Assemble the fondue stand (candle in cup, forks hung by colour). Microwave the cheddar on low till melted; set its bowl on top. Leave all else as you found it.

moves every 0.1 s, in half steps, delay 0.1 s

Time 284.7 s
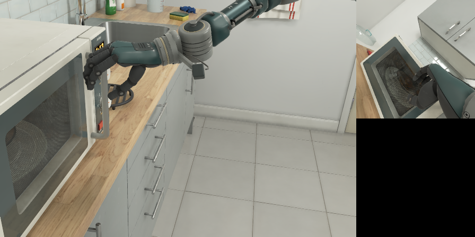C527 R465586446436577495431440460040t515519624i521574625m504575625r487575622l473577609e571538511

hold
hold
hold
hold
hold
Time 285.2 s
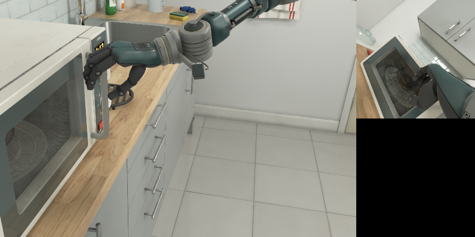C527 R465586446436577495431440460040t515519624i521574625m504575625r487575622l473577609e571538511

hold
hold
hold
hold
hold
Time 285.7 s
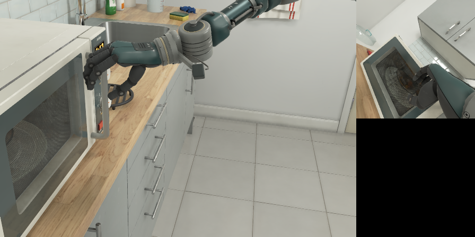C527 R465586446436577495431440460040t515519624i521574625m504575625r487575622l473577609e571538511

hold
hold
hold
hold
hold
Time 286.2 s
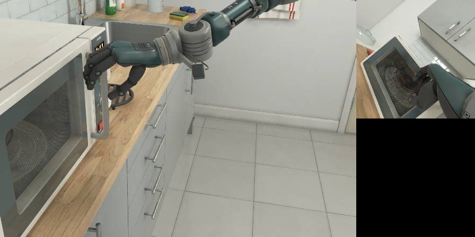C527 R465586446436577495431440460040t515519624i521574625m504575625r487575622l473577609e571538511

hold
hold
hold
hold
hold
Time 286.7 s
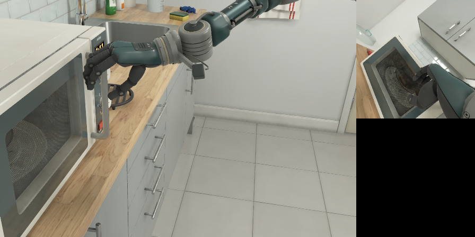C527 R465586446436577495431440460040t515519624i521574625m504575625r487575622l473577609e571538511

hold
hold
hold
hold
hold
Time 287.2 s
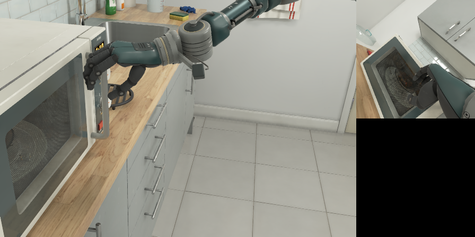C527 R465586446436577495431440460040t515519624i521574625m504575625r487575622l473577609e571538511

hold
hold
hold
hold
hold
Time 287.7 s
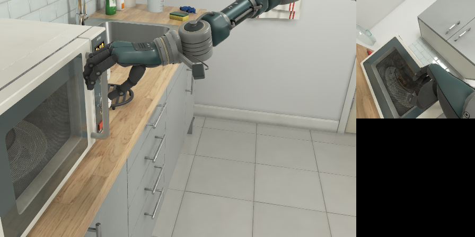C527 R465586446436577495431440460040t515519624i521574625m504575625r487575622l473577609e571538511

hold
hold
hold
hold
hold
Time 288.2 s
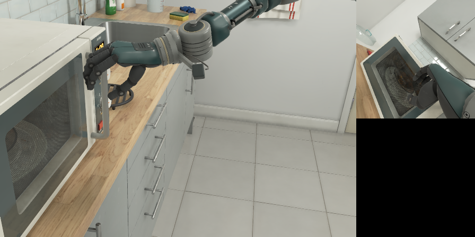C527 R465586446436577495431440460040t515519624i521574625m504575625r487575622l473577609e571538511

hold
hold
hold
hold
hold
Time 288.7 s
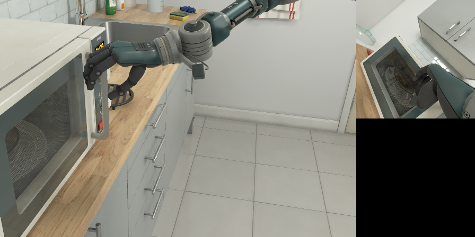C527 R465586446436577495431440460040t515519624i521574625m504575625r487575622l473577609e571538511

hold
hold
hold
hold
hold
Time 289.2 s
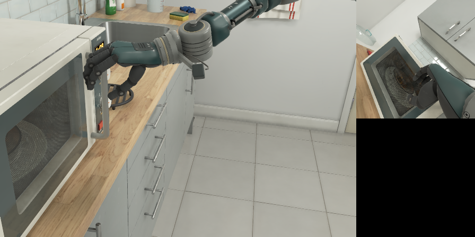C527 R465586446436577495431440460040t515519624i521574625m504575625r487575622l473577609e571538511

hold
hold
hold
hold
hold
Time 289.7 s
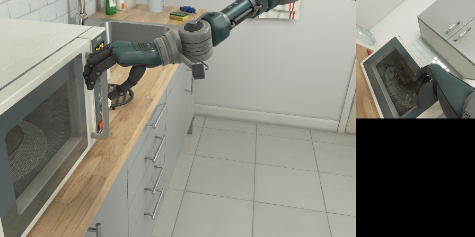C527 R465586446436577495431440460040t515519624i521574625m504575625r487575622l473577609e571538511

hold
hold
hold
hold
hold
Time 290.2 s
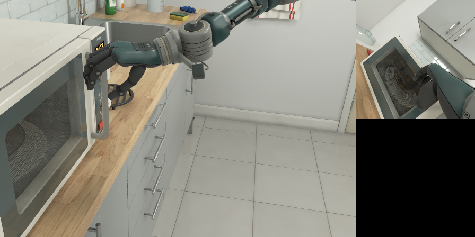C527 R465586446436577495431440460040t515519624i521574625m504575625r487575622l473577609e571538511

hold
hold
hold
hold
hold
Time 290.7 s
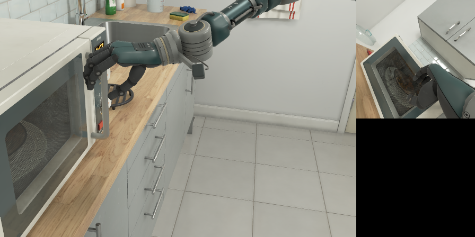C527 R465586446436577495431440460040t515519624i521574625m504575625r487575622l473577609e571538511

hold
hold
hold
hold
hold
